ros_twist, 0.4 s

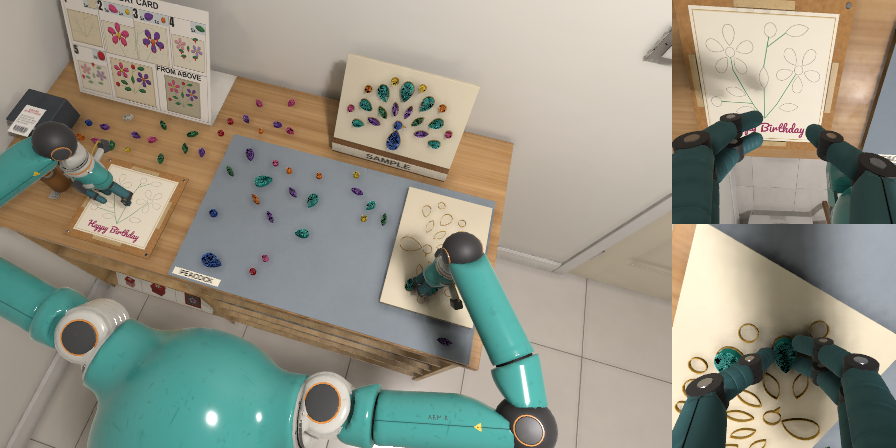R 425 -391 843, 0 0 -100, -51 86 0, 16, tips 0 -17 145, 12 16 147, -12 16 147. L 393 384 912, 1 0 -100, 0 -100 0, 40, tips 0 29 145, 12 -28 147, -12 -28 147. Base. Camera 102 -242 1812, 39 11 -92, 29 -96 1

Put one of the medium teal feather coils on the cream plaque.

right_twist: {linear: {x: 0.000, y: 0.000, z: 0.000}, angular: {x: 0.00, y: 0.00, z: 0.00}}
right_gripper: {position: 0.022}
right_thumb: {thumb_x: 0.000, thumb_y: -0.020, thumb_z: 0.004}
right_index: {index_x: 0.000, index_y: 0.019, index_z: 0.003}
right_middle: {middle_x: 0.000, middle_y: 0.021, middle_z: 0.003}
left_twist: {linear: {x: 0.000, y: 0.000, z: 0.000}, angular: {x: 0.00, y: 0.00, z: 0.00}}
left_gripper: {position: 0.040}
left_thumb: {thumb_x: 0.000, thumb_y: 0.000, thumb_z: 0.000}
left_index: {index_x: 0.000, index_y: 0.000, index_z: 0.000}
left_middle: {middle_x: 0.000, middle_y: 0.000, middle_z: 0.000}
cmd_vel: {linear: {x: 0.000, y: 0.000}, angular: {z: 0.000}}
